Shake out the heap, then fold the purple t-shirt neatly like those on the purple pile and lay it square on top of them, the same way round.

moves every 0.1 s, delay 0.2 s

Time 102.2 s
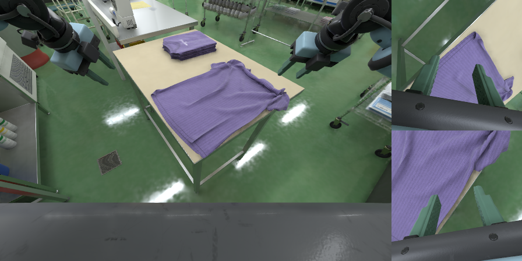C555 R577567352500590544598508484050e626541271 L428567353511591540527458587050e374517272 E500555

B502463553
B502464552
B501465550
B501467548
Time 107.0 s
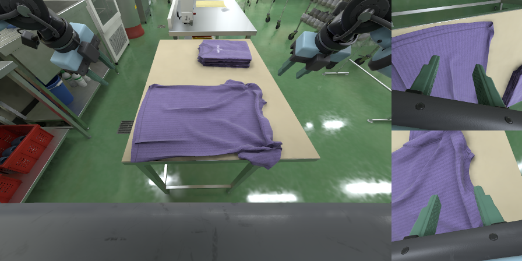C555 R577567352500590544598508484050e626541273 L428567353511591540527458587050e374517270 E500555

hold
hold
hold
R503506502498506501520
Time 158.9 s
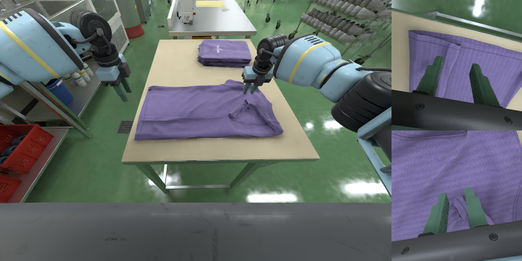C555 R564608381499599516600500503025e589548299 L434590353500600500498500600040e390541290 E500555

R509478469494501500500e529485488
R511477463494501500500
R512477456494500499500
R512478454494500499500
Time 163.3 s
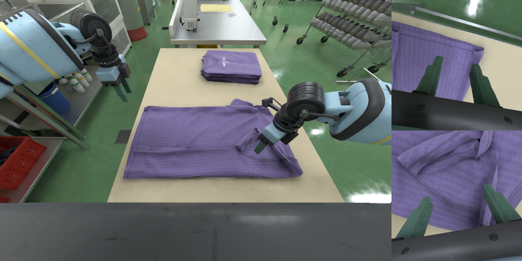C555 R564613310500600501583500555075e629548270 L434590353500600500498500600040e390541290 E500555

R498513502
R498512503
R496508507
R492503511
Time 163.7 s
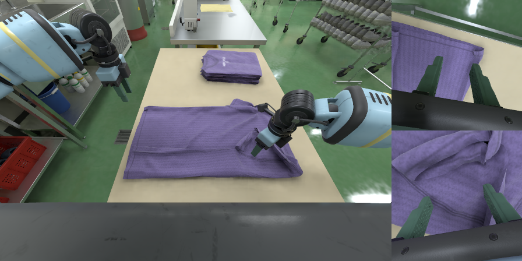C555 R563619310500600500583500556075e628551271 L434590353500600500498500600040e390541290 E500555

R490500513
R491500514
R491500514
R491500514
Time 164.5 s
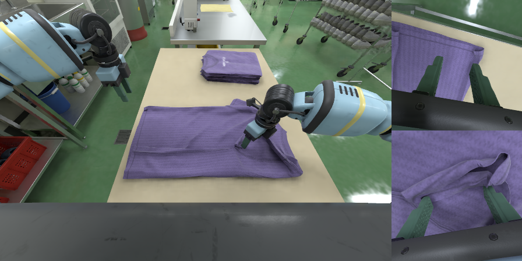C555 R556621321500600500583500556075e620552279 L434590353500600500498500600040e390541290 E500555

R490500514
R491500514
R491500514
R491500513
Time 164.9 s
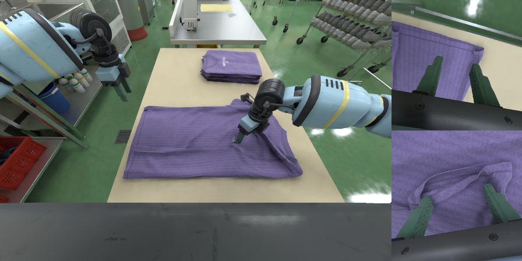C555 R552621326500600500583500556075e615552284 L434590353500600500498500600040e390541290 E500555

R491500513
R491501514
R490501514
R491499513
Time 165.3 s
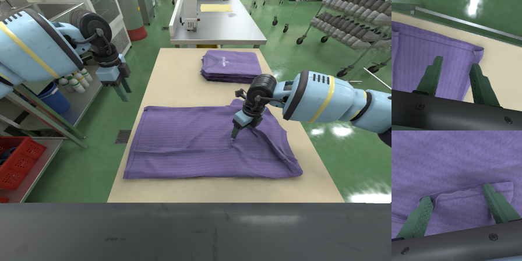C555 R548621332500600500583500556075e610553288 L434590353500600500498500600040e390541290 E500555

R495490510
R498482508
R500478507
R500478506
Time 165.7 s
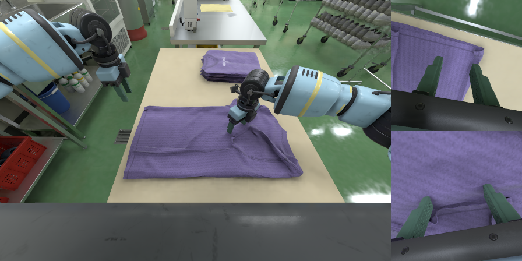C555 R545620338500600500583500556075e605553291 L434590353500600500498500600040e390541290 E500555

R500478506
R500480506
R500488504
R500496501
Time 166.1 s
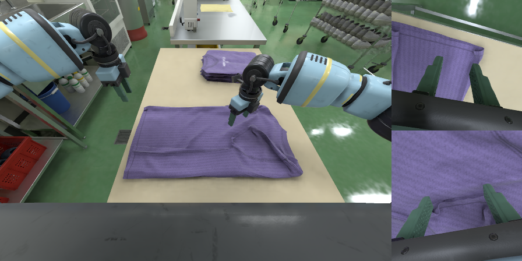C555 R545610341500600500583500556075e604549292 L434590353500600500498500600040e390541290 E500555

hold
hold
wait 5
R504501494500508500495
R508502488500516500500
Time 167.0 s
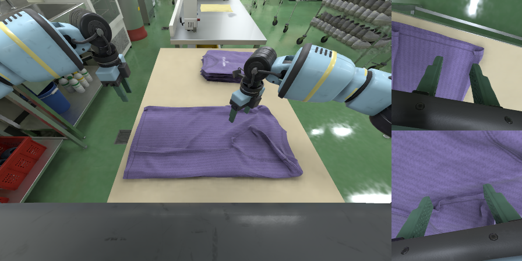C555 R545607341500600500583500556075e604547292 L434590353500600500498500600040e390541290 E500555

R510502485500519500500e515498491
R510502486500519500500
R510502486499519500500
R510503486499519500500
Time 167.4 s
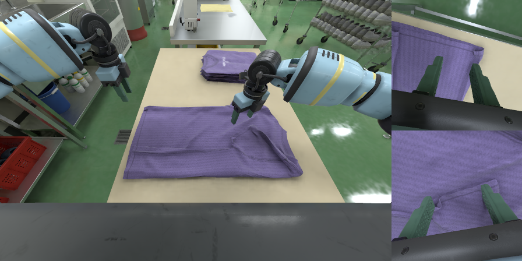C555 R547608337500600501592500539070e608547290 L434590353500600500498500600040e390541290 E500555

R510503486500519500500
R509502486500518500500
R509502486499518500500
R509503486499519500500
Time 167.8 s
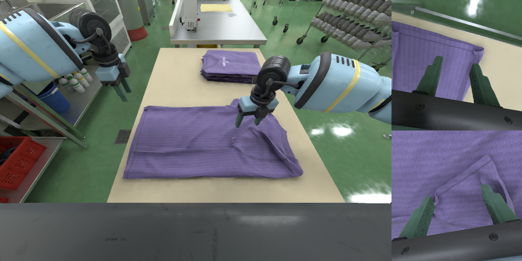C555 R552608331500600500599500511070e614547285 L434590353500600500498500600040e390541290 E500555

R510503486500519500500
R510502486500518500500
R509502486500518500500
R509502486499519500500e510498490
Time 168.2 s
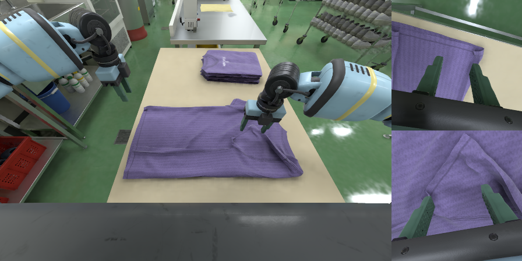C555 R556609325500600500598500483070e619548281 L434590353500600500498500600040e390541290 E500555

R510502486499519500500
R510502487500519500500
R509503486500518500500
R509502486500518500500
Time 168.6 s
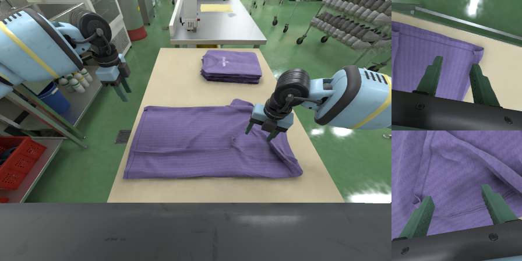C555 R560610319500600500590500456070e624548276 L434590353500600500498500600040e390541290 E500555

R510502486499519500500
R510502486499519500500
R509502486500518500500
R509503487500517500500
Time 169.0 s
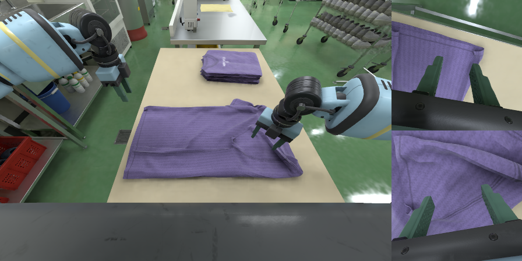C555 R564611313500600500574500432070e629549271 L434590353500600500498500600040e390541290 E500555

R507507491500511500500
R505511496
R504513499
R504513499e501501498
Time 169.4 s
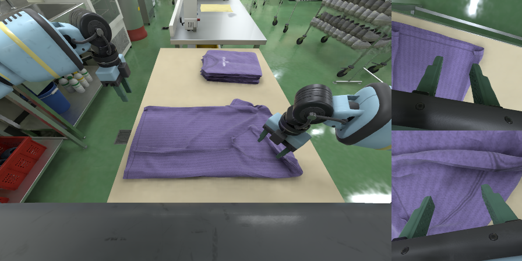C555 R568613308499600500556501417070e632550265 L434590353500600500498500600040e390541290 E500555

R504513498
R505512499
R508508502
R511503507
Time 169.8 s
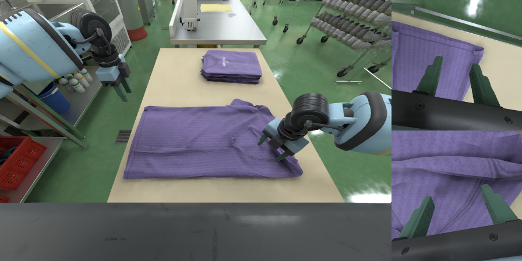C555 R570619307500600500556501417070e633551264 L434590353500600500498500600040e390541290 E500555

R513500509
R513500509
R513500509
R513501509
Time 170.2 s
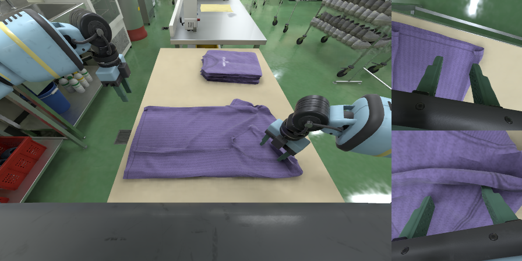C555 R574621309500600500556500417070e634551262 L434590353500600500498500600040e390541290 E500555

R513501509
R513500509
R514500509
R513501509
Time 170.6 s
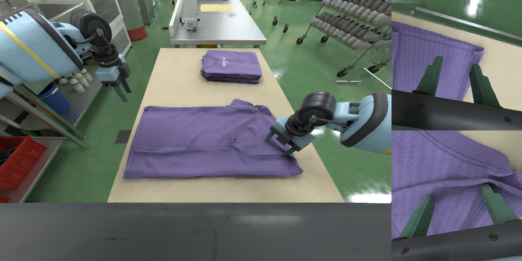C555 R580621313500600500556500417070e635551261 L434590353500600500498500600040e390541290 E500555

R513501509
R513499509
R510491510
R506482512
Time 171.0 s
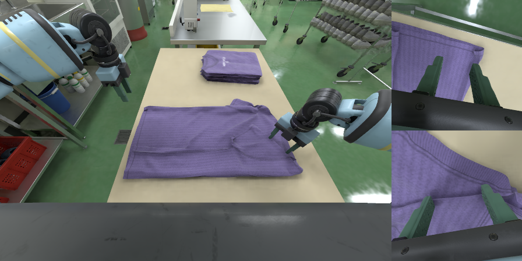C555 R586622317500600500556500417070e635551260 L434590353500600500498500600040e390541290 E500555

R503478513
R503478513e496490508
R503478514
R504480512
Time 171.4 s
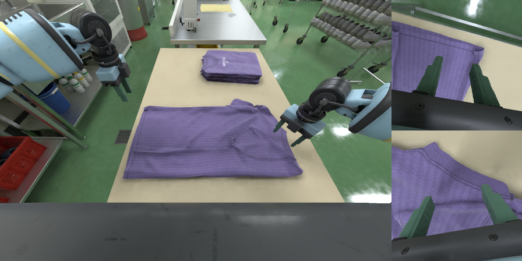C555 R589615322500600500556500417070e635549261 L434590353500600500498500600040e390541290 E500555

R502488507
hold
hold
hold
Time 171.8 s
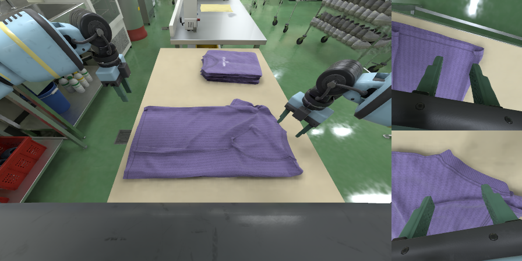C555 R590607326500600500556500417070e634546263 L434590353500600500498500600040e390541290 E500555

R490493519500500500481 L501502505500500500510
R481486538 L503504510
R476484545 L503507513
R477486542 L503507512
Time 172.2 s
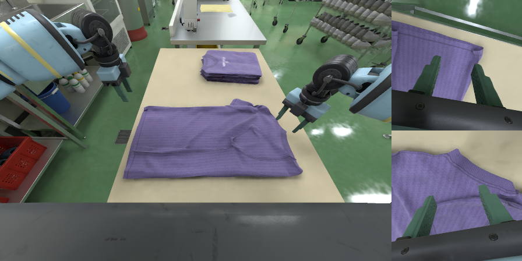C555 R587605332499600500556501417056e632546266 L434590355500600500498500600050e391541291 E500555

R479486538 L503505510
R481489535 L504505509
R482493532 L503506509
R483495529501501500494 L502507509
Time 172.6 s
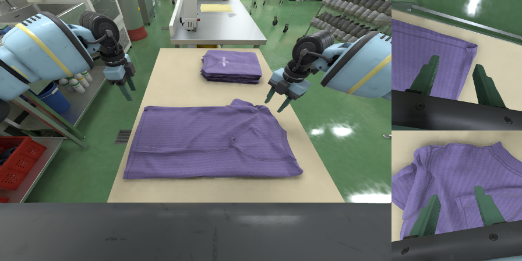C555 R578599350499600500556500417051e619544282 L436593359500600500498500600050e395542293 E500555

R485497526503506500500 L502506507502500500500
R487499524506510501500e483496511 L503506506504500500500
R488500523507512502500 L502506507505501500500
R488500522507513502500 L502507507505501500500
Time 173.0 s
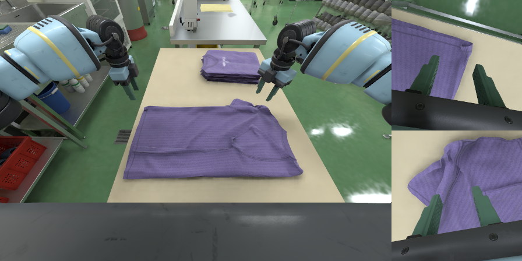C555 R571597362499600502551502414045e606544291 L437596363500600502498498600050e399543295 E500555

R487501522507513502500 L502507506504500500500
R488502521507513502500 L502508505504500500500
R490503518507513502500 L502508505505501500500
R491504516507513502500 L502508505505501500500
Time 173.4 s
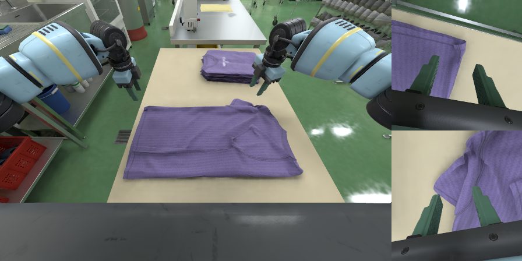C555 R566597372498599513533513407045e600543294 L437598366500600508498492600050e398545295 E500555

R492505515507513502500 L502507504504500500500
R493506513506513502500 L502508504504500499500
R494507510506513502500 L501508503504501500500
R495507507506512502500 L501508502504501500500
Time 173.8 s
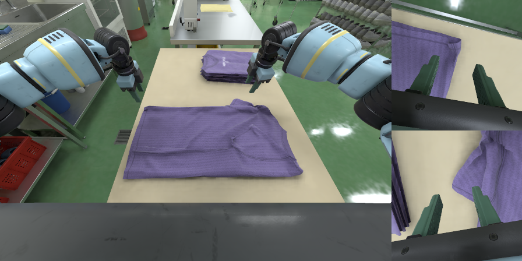C555 R562599379498597523514523404045e596545296 L439602368500599515499485599050e397547294 E500555

R498505504504507501500
L501501500501500500500
hold
L500500500
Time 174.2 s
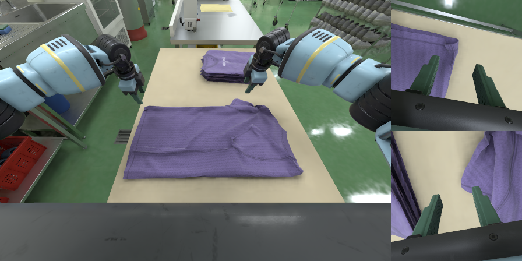C555 R560602381500596530500530404045e595546297 L439605368500598519500481598050e396548293 E500555

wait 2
R496509501499500500500 L501506502497500500492
R493517502498501500500 L502512503495500500500
R492521503497501500500 L502516503494500500500
R493518503497500500500 L501515502493500500500
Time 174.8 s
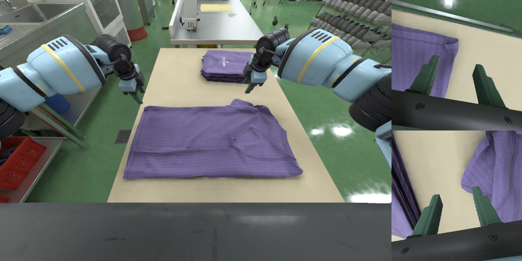C555 R560603382500596529500529404045e594547297 L439605369500598518500482598049e397549294 E500555

R494517502497500500500 L502515501493500500500
R496516502497500500500 L502514501494500500500
R497516501497500500500 L501514501494500500500
R498515501497500500500 L500514501494500500500
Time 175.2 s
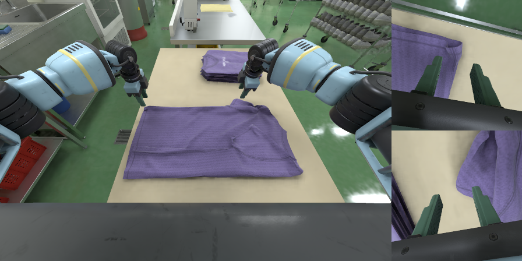C555 R557611383500597525499525403045e588551299 L440612369500600508500492600042e404552297 E500555

R499513502 L500514500
R499512502 L501514499499500500500
R500511501 L500513500
R500510501 L500512500
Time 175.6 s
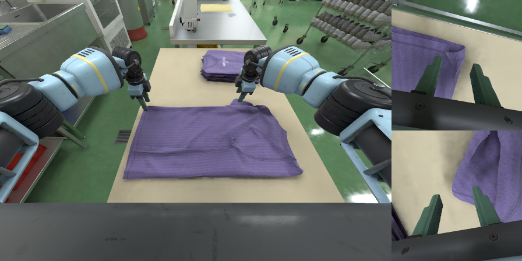C555 R556618383500598520499520402045e582554300 L440618370500600500500500600042e410554299 E500555

R500506501 L500508500
hold
R500500500
hold
